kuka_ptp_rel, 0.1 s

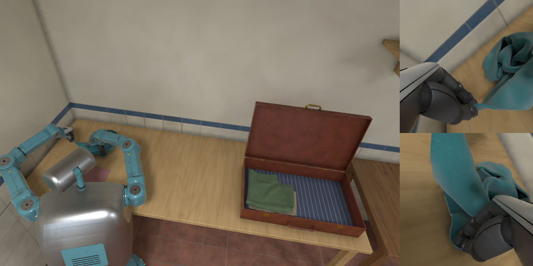R joints 115 1 -112 55 -85 60 -138, 660 2 24, -24 -6 -97, 94 24 -25, 0, tips 9 46 120, 22 45 124, 3 56 126. L joints 116 37 -91 83 72 -62 39, 698 180 147, 8 -1 -100, -98 20 -8, 0, tips 15 -42 124, 21 -52 126, 5 -41 122. Torso joints 158. Base. Camera -672 -346 1362, 72 -19 -67, -20 -98 5

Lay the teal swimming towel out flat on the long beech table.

R: PTP_REL {A1 -0.25, A2 -0.11, A3 -0.08, A4 -0.20, A5 -0.10, A6 -0.16, A7 -0.02}
R: SET_thumb({thumb_x 3.0, thumb_y 11.9, thumb_z -5.0})
R: SET_index({index_x -0.1, index_y -8.0, index_z -4.0})
R: SET_middle({middle_x 0.0, middle_y -4.1, middle_z -2.1})
L: PTP_REL {A1 -0.03, A2 -0.03, A3 0.00, A4 -0.09, A5 0.03, A6 0.03, A7 -0.07}
